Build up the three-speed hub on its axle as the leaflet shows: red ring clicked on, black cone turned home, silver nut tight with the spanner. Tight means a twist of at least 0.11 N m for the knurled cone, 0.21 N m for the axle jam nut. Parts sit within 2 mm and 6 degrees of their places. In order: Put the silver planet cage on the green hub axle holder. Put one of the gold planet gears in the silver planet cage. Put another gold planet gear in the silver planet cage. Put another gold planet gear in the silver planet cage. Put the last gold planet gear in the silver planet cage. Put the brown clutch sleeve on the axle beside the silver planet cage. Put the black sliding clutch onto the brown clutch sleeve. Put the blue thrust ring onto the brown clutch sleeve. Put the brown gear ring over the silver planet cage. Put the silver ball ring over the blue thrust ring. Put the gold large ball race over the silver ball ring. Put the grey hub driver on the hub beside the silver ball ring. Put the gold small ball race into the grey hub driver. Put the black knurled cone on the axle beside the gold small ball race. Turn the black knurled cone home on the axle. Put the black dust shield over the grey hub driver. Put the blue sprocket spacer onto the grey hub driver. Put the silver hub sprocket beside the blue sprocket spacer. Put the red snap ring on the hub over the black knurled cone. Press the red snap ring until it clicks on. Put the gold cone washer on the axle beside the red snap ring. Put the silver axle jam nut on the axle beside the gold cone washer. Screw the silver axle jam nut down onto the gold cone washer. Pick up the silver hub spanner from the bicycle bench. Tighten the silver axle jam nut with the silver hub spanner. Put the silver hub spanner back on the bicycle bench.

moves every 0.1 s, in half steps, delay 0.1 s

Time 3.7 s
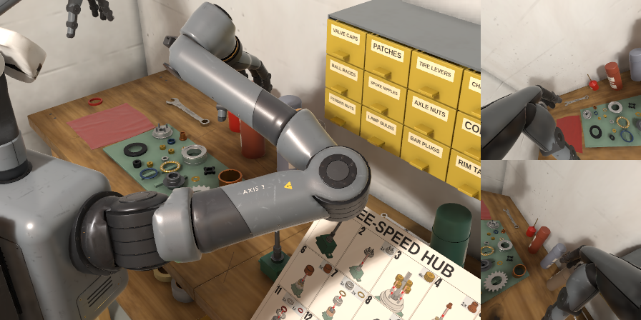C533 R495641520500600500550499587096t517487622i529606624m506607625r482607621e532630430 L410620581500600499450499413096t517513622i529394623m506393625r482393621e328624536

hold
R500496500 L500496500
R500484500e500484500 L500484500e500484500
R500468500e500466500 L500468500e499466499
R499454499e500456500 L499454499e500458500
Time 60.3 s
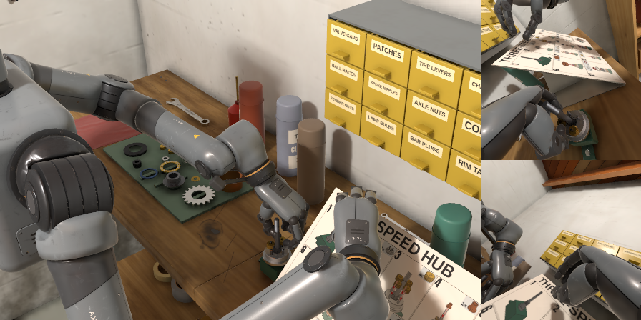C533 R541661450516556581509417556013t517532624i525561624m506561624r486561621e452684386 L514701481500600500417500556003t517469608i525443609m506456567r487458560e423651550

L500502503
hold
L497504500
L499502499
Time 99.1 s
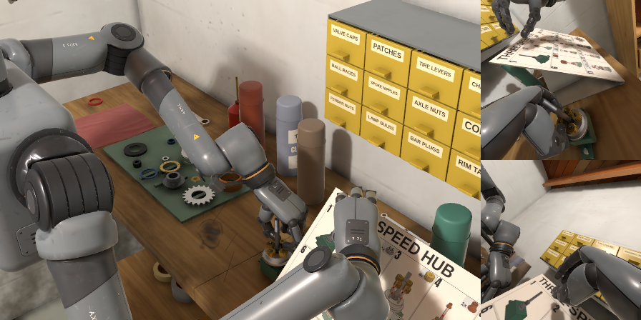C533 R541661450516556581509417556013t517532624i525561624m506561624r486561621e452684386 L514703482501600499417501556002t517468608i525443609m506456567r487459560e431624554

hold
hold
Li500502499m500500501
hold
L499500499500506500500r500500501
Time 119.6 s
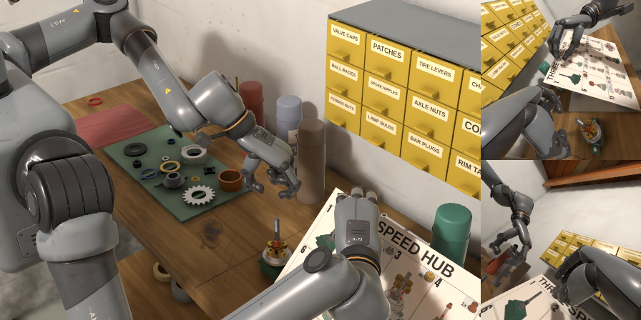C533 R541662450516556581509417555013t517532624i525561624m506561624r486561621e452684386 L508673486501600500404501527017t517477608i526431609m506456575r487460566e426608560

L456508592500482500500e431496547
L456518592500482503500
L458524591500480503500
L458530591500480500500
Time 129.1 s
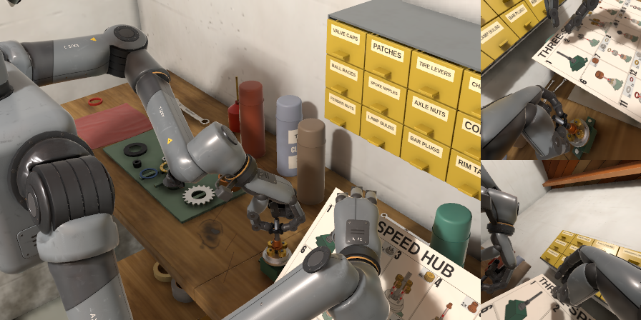C533 R541662450516556581509417556013t517532624i525561624m506561624r486561621e452685386 L510692479500600500401500488009t517472608i525438609m506456568r487459560e434624550

L500522500e501506496
L500512500
hold
hold
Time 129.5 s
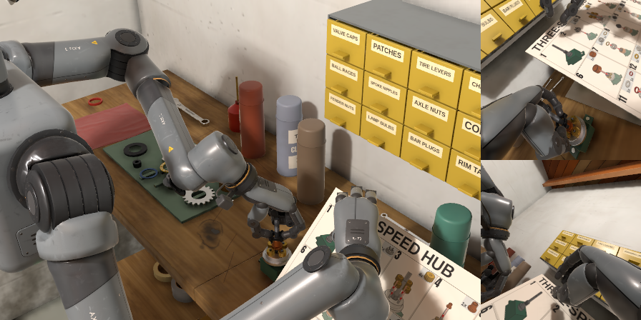C533 R541661450516556581509417556013t517532624i525561624m506561624r486561621e452684386 L510696479500600500401500488009t517472608i525438609m506456568r487459560e434626550

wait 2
L501502499
L501506499
hold
L501502501
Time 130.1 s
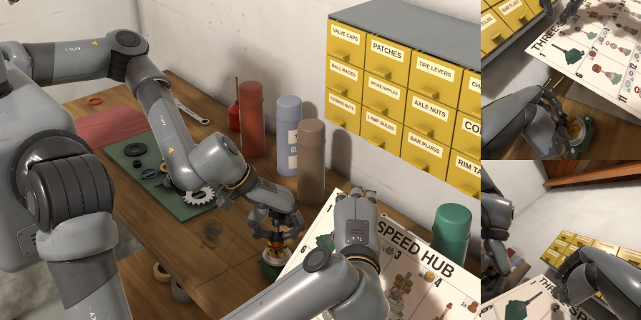C533 R541662450516556581509417556013t517532624i525561624m506561624r486561621e452684386 L511697479500600500401500488009t517472608i525438609m506456568r487459560e434626550

L500500503
L497500500
hold
L499502499
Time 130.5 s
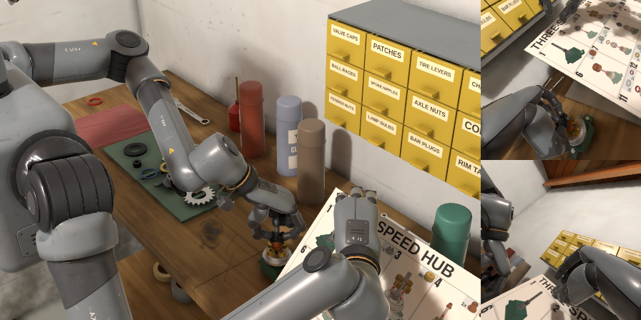C533 R541661450516556581509417556013t517532624i525561624m506561624r486561621e452684386 L511697480500600500401500488009t517472608i525438609m506456568r487459560e434627550

L500502497
L501500499
hold
L501500501
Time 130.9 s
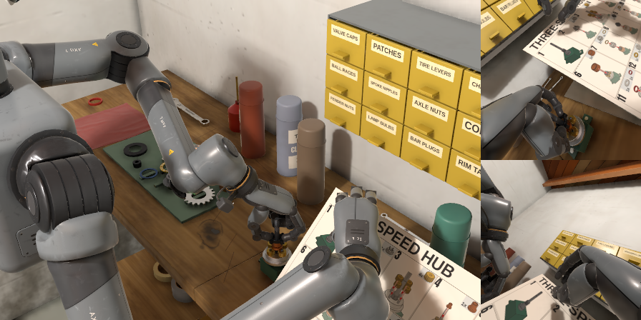C533 R541661450516556581509417556013t517532624i525561624m506561624r486561621e452684386 L511697479500600500401500488009t517472608i525438609m506456568r487459560e435627549

hold
L499502501
L499502501t502498499m500500499r500499499
L500502500
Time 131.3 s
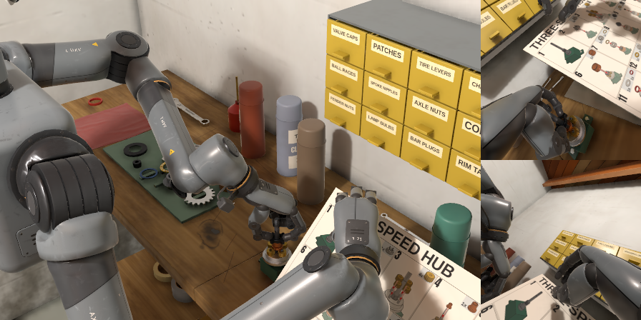C533 R541662450516556581509417556013t517532624i525561624m506561624r486561621e452684386 L511697479500600500401500488009t517472608i525438609m506456568r487459560e434627549

hold
hold
hold
L499506501
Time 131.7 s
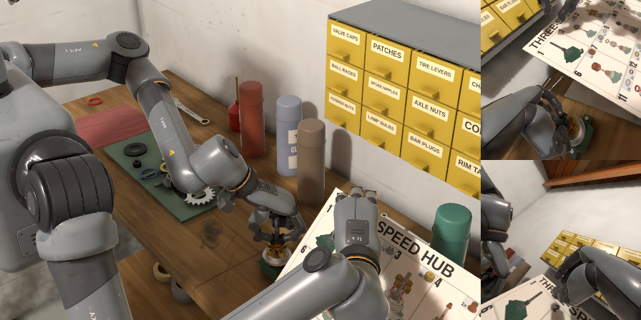C533 R541662450516556581509417556013t517532624i525561624m506561624r486561621e452684386 L511698479500600500401500488009t518472608i525438609m506456567r487458559e435627549

L499512501
L500512500
L500508500
hold
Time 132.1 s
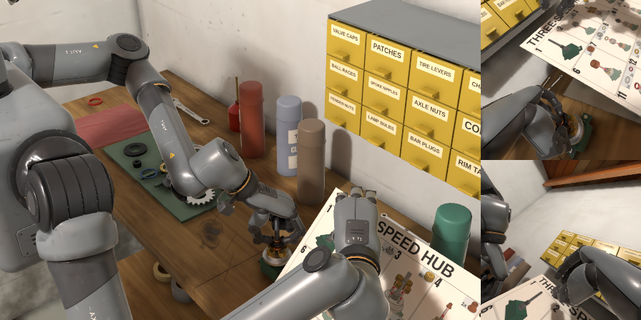C533 R541661450516556581509417556013t517532624i525561624m506561624r486561621e452684386 L511700479500600500401500488009t519472608i525438609m506456567r487458559e434628549

hold
L500500500
hold
Lt500498499
Lt500499500i500501500
Lt500501500i500499500
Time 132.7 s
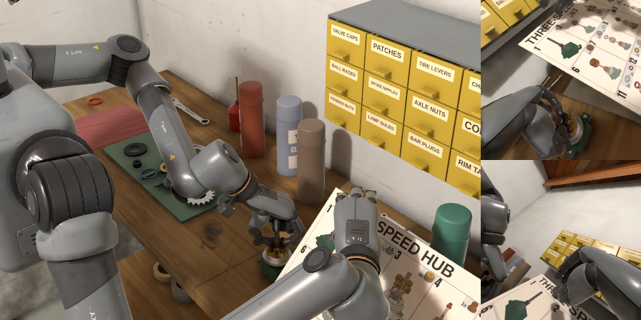C533 R541662450516556581509417556013t517532624i525561624m506561624r486561621e452684386 L511700479500600500401500488009t518472608i525438609m506456567r487458559e434629549

Lt500502500
Lt500502500i500498500
Lt500503500i500497500
Lt500503500
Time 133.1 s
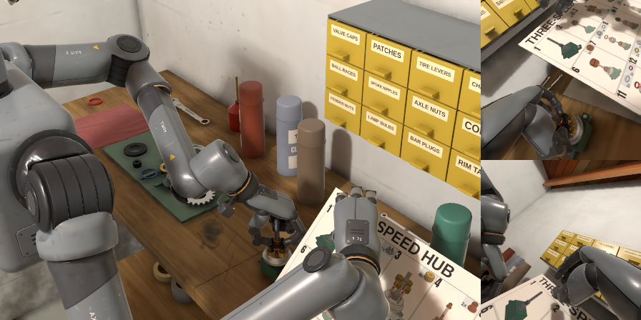C533 R541661450516556581509417556013t517532624i525561624m506561624r486561621e452684386 L511700479500600500401500488012t518474608i525436609m506456567r487458559e434629549

Lt500501500i500497500m500500503r500501503
Lm500500505r500501505
Lt499499500m500500506r500501505
Lm500500505r500501504
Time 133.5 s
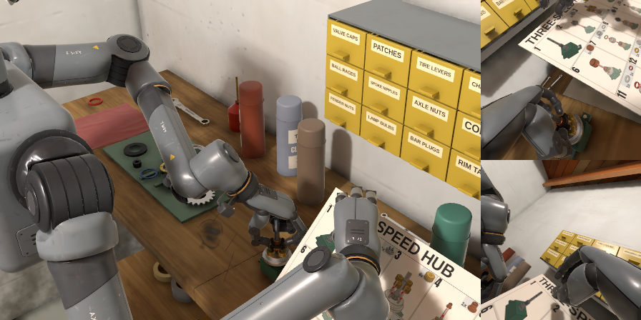C533 R541661450516556581509417556013t517532624i525561624m506561624r486561621e452684386 L511700479500600500401500488015t518476608i526433610m506456570r487459563e434629549

Lr500501503
Lm500500502
L500496500
L500476500
L500452500
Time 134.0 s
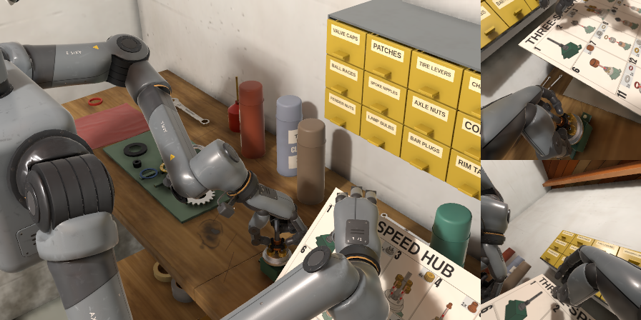C533 R541662450516556581509417556013t517532624i525561624m506561624r486561621e452684386 L511700479500600500401500488015t517475608i526433610m506456574r487460566e434629549

L497436500e501460507
L499428499e501452507
L499424499
L499428501t500502500i500498500
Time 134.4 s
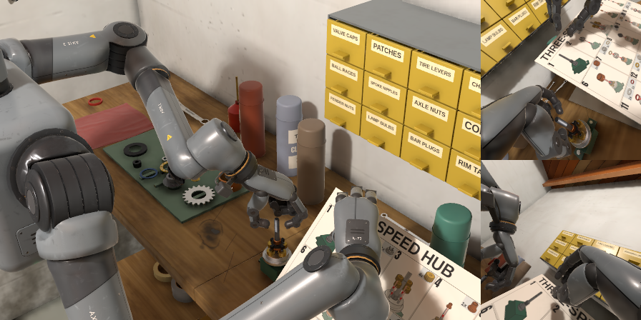C533 R541661450516556581509417555013t517532624i525561624m506561624r486561621e452684386 L511687479501600500401501488015t517475608i526433610m506456575r487460566e434621551

L492440514
L482456530
L469476557500504500500
L458494579500506500500e434488561
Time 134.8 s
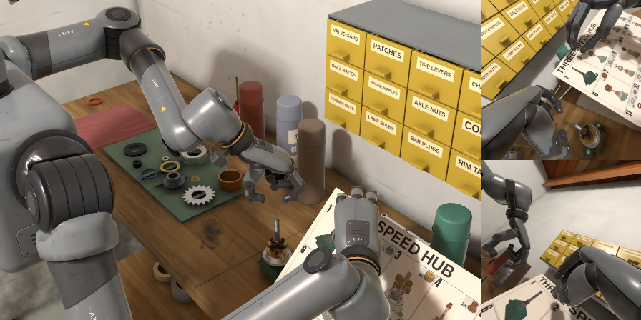C533 R541662450516556581509417555013t517532624i525561624m506561624r486561621e452684386 L509674482501600500401501488017t517477608i526431610m506456575r487460566e431615555

L449504591500506500500e420490564
L447510593501508501500e412490560
L448516595501508501500
L449518593500506500500
